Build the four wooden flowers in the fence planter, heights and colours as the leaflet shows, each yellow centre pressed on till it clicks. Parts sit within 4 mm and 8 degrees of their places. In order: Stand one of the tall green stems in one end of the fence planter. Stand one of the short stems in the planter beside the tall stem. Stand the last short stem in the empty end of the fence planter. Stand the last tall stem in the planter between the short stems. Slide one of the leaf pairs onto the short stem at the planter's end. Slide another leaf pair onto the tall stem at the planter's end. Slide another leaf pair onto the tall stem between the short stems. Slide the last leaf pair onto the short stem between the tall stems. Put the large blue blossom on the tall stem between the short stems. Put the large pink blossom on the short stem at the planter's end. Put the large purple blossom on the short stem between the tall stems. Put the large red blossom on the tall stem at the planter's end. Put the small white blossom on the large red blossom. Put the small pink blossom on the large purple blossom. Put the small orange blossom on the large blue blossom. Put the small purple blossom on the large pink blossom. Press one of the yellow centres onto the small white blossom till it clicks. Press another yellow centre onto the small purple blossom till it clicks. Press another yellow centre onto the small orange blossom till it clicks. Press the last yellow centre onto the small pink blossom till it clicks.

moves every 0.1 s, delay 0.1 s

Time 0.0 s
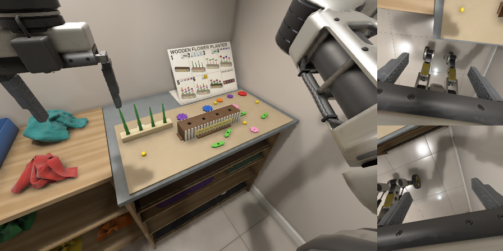C541 R614550342500600500594500535110e546504322 L448536307500600500594500535110e398488256 E479540

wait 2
R501499500
R503497499500501498500
R505495498499502497500e500503501
R507493498499503496500e501506502
R509490497499504495500e502508503
R510488497499505494500e502509503
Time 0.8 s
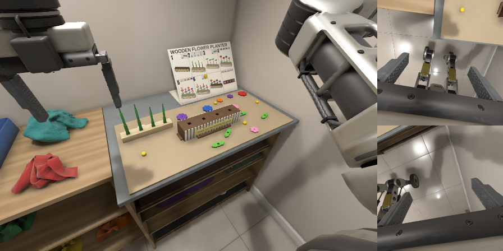C541 R617547341504600499595497532110e546505322 L448536307500600500594500535110e398488256 E479540

R510486497499505493500e502510503
R511484497499505492500e503510503
R511482497499505491500e502512503
R510480498499506490500e502513503
R508477499498506489500e503514503
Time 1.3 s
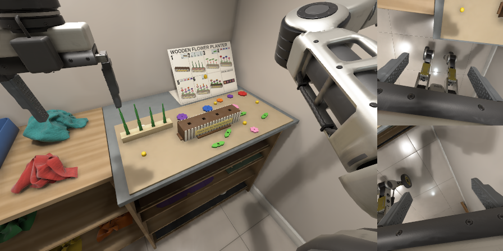C541 R622539339518598496596484523110e547510324 L448536307500600500594500535110e398488256 E479540

R507475500497506488500e504516503
R504475501497505487500e504518503
R502474502497504486500e503519502
R499472500494503484500e503520502
R497468494487500482500e503519502
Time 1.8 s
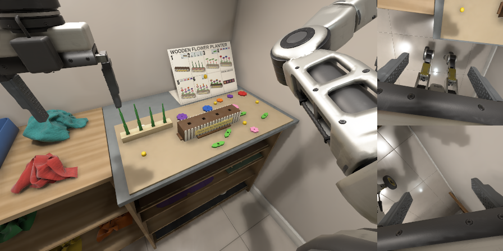C541 R625525339540591488591462515110e549519325 L448536307500600500594500535110e398488256 E479540

R495463489480497481500e505520501
R490460486475497481500e506518501
R483458488473498480500e504520500
R475459492471499480500e504520500
R467461496470501481500e504520499
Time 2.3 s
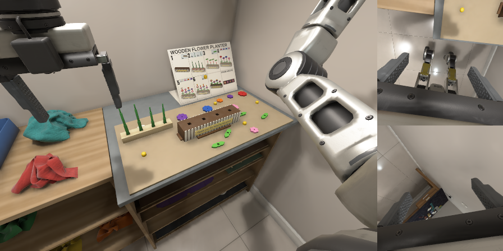C541 R620505334569561461572442537110e551529326 L448536307500600500594500535110e398488256 E479540

R460465499470503481500e505522498
R452470503471505480500e506522498
R445476507471507480500e506523496
R438484509472509480500e506522496
R428485502475512481500e504517497
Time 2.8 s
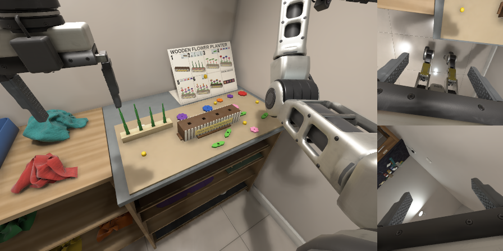C541 R596487335578504437555448565110e554541324 L448536307500600500594500535110e398488256 E479540

R416479486481517484500e499508498
R407479470489521487500e495500500
R405486460496523490500e494496501
R411493450505525493500e499487503
R423498440516527496500e507476504
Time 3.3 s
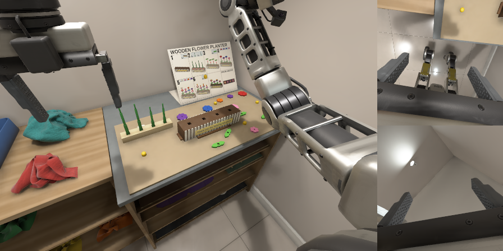C541 R550478326550464421563453562110e553545324 L449536307500600500594500535110e398488256 E479540

R436506436526527500500e513465504
R445517442531525504500e517461502
R453529455533522507500e519464499
R460539468535519508500e519466497
R468544481536514509500e518467495
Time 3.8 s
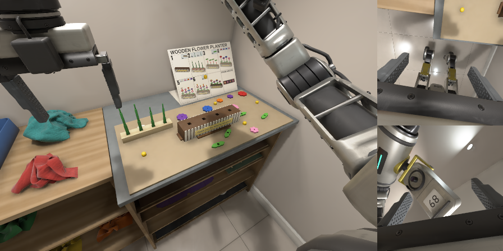C541 R515485297509505401580440504110e559529325 L449536307500600500594500535110e398488256 E479540

R476546493536509510500e519470493
R483545504536506509500e518472492
R491542512535502508500e517474491
R497539518533499506500e517477490
R502534523531497504500e516480490
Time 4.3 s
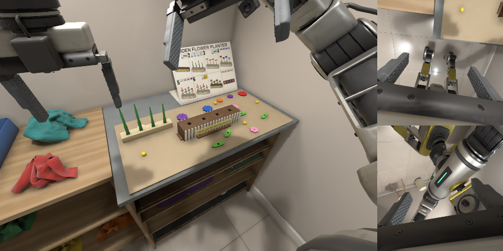C541 R503510294489565425586468460110e568514321 L448536307500600500594500535110e398488256 E479540

R506529526529495503500e515483490
R508524527526494501500e514485490
R510519527524494500500e512486490
R512515525521493499500e512489491
R512512523519493498500e510491492
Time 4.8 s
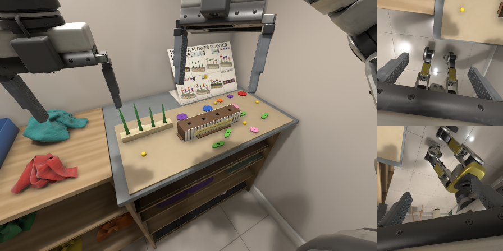C541 R507525308491593466590494458110e576505316 L448536307500600500594500535110e398488256 E479540

R512509521516494497500e509492492
R511506518514494497500e508493493
R510504515511495498500e507495494
R508503513509496498500e505496495
R506502509507497498500e503497497
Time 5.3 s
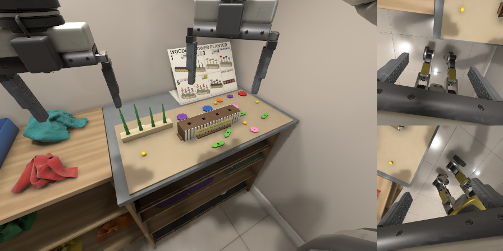C541 R513530319497600493595500468110e581501312 L448536307500600500594500535110e398488256 E479540

R504501506504498498500e502498498
R502500503502499499500
hold
hold
hold
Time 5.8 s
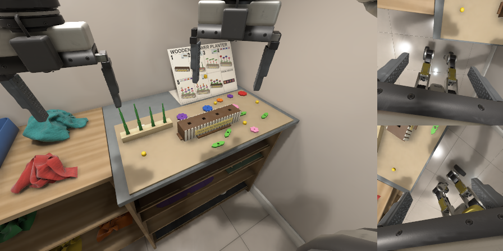C541 R515530322500600500596500471110e582500311 L448536307500600500594500535110e398488256 E479540

B500500499
B500500493
B500500483
B500500472
R501500500 B500500462
R501500500 L501500500 B500500454
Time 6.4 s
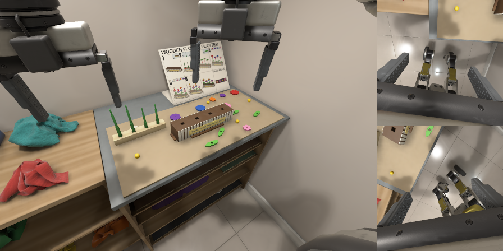C541 R515530322500600500596500471110e580500312 L449536307500600500594500535110e398488254 E479540

B500500446
R501500500 B500500439
L501500501 B500500433
B500500428
B500500424
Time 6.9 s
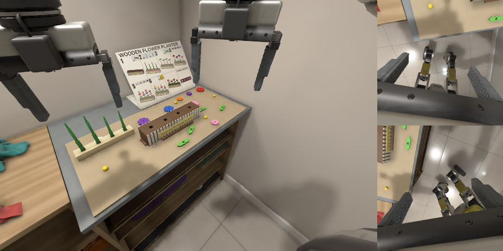C541 R515530322500600500596500471110e579500313 L449536307500600500594500535110e398488253 E479540

B500500422
B500500421
B500500421
B500500422
B500500425
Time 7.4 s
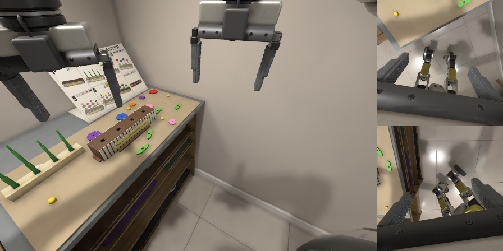C541 R515530322500600500596500471110e579500313 L449536307500600500594500535110e398488253 E479540

B500500430
B500500436
B500500442
B500500449
B500500458
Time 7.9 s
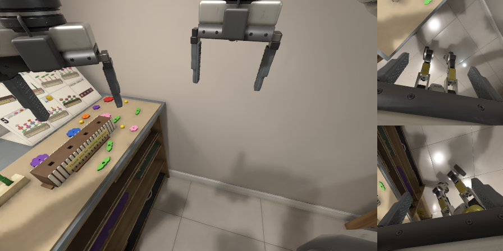C541 R515530322500600500596500471110e580500312 L449536307500600500594500535110e398488254 E479540

L499500499 B500500467
B500500477
R499500500 B500500487
L499500500 B502500495
B510500499
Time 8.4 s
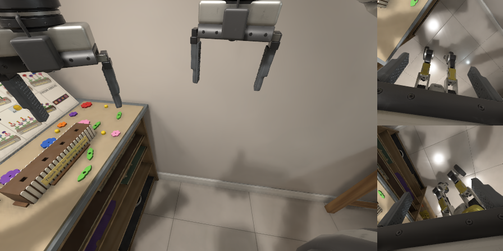C541 R515530322500600500596500471110e582500311 L449536307500600500594500535110e398488256 E479540

B523500500
B536500500
B547500500
R499501501 B555500500
B560500499
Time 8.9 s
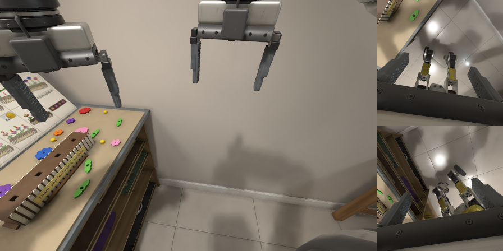C541 R515530322500600500596500471110e583500308 L448536307500600500594500535110e399488253 E479540

B562500499
B561500500
B556500500
B549500500
B539500499
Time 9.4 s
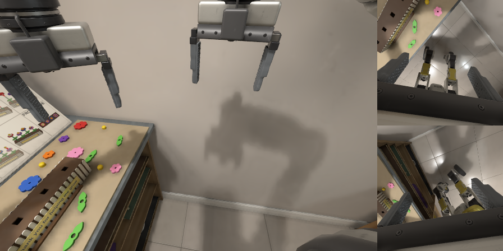C541 R515530322500600500596500471110e583500308 L449536307500600500594500535110e399488253 E479540

B528500499
B515500500
B504500503
B499500510
B498500520
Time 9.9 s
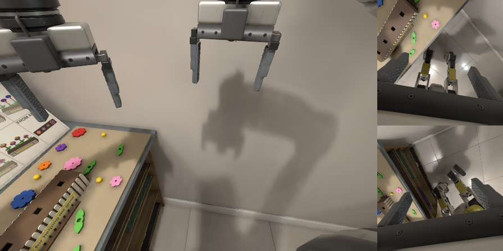C541 R515530322500600500596500471110e582500311 L448536307500600500594500535110e398488256 E479540

L499500500 B500500530
R499500501 B501500540
L499500500 B501500549
R499500500 B500500558
B500500564
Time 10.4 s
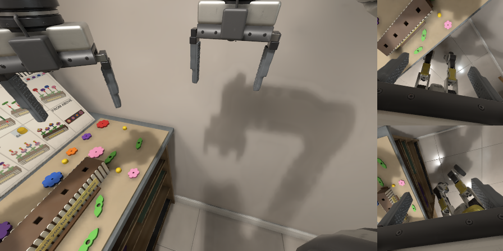C541 R515530322500600500596500471110e584500309 L448536307500600500594500535110e399488258 E479540

R499500500500499500500 B500500570
B500500574
L499500499 B500500577
B500500579
B500500579
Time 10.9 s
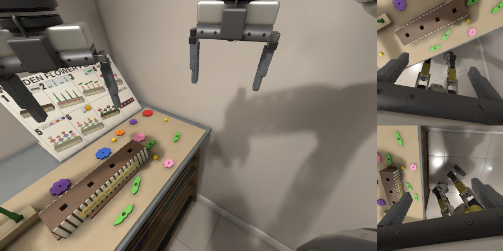C541 R515530322500600500596500472110e584500308 L448536307500600500594500535110e399488259 E479540

B500500577
B500500575
B500500571
B500500565
L501500500 B500500558
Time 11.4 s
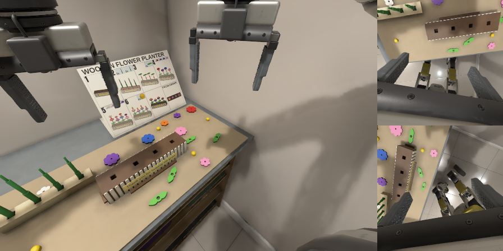C541 R515530322500600500596500472110e584500309 L448536307500600500594500535110e399488258 E479540

B500500551
B500500542
B500500532
R501500500 L501500501 B500500522
B500500512
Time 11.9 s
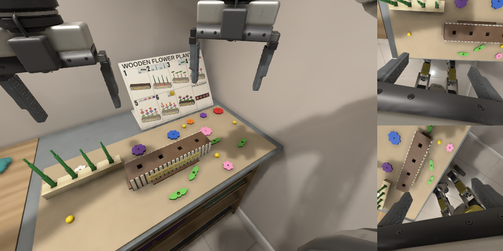C541 R515530322500600500596500472110e582500310 L448536307500600500594500535110e398488256 E479540

R502500500500501500500
hold
hold
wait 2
E506503
E521509
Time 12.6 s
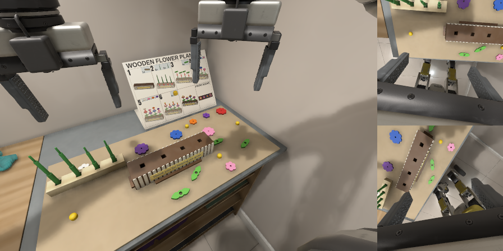C541 R515530322500600500596500471110e582500311 L448536307500600500594500535110e398488256 E479540

E534514
E533514
hold
hold
hold
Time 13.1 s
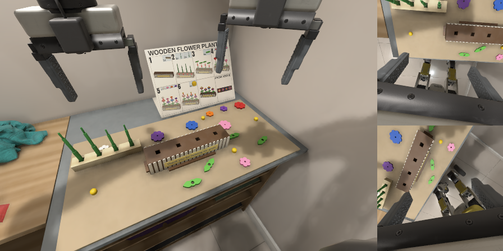C544 R527529320500600500591500459110e592499300 L459535314500600500597500522110e402487269 E487544

hold
hold
hold
L499501500500500500460
L493504501500500500460
L485509503500501500460
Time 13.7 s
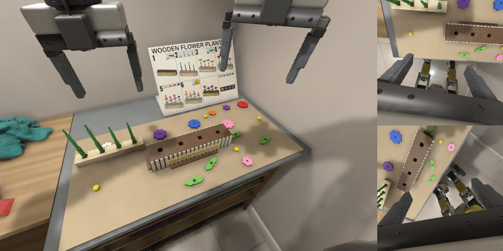C544 R528529319500600500591500458110e592499299 L459535314500600500598500521080e403487270 E487544

L476516505500501500460
L468521506500501500460
L460525508500502500488
L455527509500503500500e476518488
L454529509500503500500e478518487
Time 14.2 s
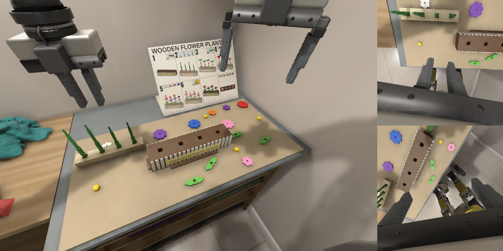C544 R528529319500600500591500458110e592499299 L443546318500600500598500519025e393494267 E487544

L454529509500503500500e480519488
L454529510500503501500e483518489
L455528509500503501500
L460525508
L467520507501501500500
